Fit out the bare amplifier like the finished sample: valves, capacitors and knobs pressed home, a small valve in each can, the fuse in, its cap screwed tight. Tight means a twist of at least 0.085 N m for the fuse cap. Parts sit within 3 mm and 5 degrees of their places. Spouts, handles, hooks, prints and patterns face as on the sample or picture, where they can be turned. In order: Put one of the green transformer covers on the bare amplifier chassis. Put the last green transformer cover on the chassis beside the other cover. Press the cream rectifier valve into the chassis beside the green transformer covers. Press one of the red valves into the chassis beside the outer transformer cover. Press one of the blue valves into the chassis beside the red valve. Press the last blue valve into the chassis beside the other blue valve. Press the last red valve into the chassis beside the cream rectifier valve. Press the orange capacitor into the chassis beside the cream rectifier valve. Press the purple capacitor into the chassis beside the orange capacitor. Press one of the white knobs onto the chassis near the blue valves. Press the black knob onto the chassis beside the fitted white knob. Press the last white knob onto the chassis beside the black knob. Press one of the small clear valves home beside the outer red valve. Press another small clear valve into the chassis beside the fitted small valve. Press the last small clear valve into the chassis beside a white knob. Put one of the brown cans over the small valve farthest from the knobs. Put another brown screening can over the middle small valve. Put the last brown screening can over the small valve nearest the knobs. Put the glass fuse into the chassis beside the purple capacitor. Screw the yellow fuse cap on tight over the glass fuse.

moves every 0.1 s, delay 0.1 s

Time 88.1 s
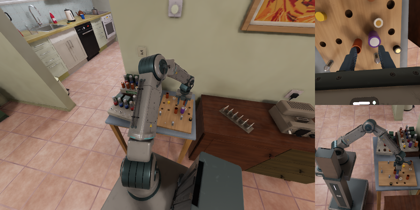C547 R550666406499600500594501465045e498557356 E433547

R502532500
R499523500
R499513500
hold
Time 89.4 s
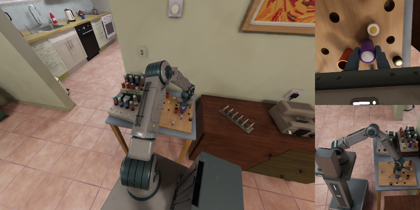C547 R553679406500600500594500465031e503565360 E433547

R500499500
R500493500
R500483500
R499469500
R495458500
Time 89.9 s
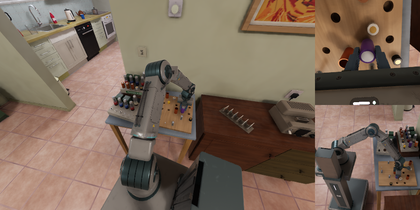C547 R553676406500600500594500465031e502563359 E433547

R486456500
R475461499
R461471498
R450480497
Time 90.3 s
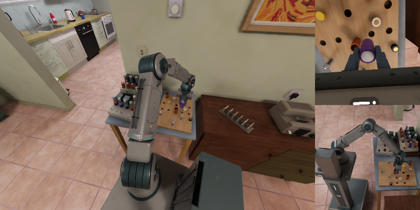C547 R548660406500600500594500465031e496553353 E433547

R444490497
R442497498e464488488
R442501497
R442504497
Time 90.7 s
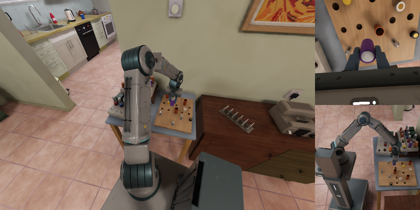C546 R526654405500600500594500465031e482545347 E433547

R442505497
R443506497
R442506497
R442506497
